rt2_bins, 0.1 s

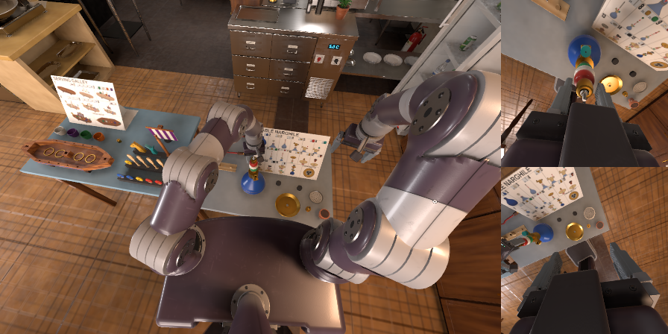R 379 -318 575, 13 -5 -99, -36 -93 0, 93. L 501 5 314, -1 -1 -100, 17 -99 1, 46. Base. Camera 9 1 1115, 49 2 -87, 4 -100 0

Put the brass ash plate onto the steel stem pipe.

0 131 129 120 128 128 129 91 128 128 137 128 128 128 130 128 128 128
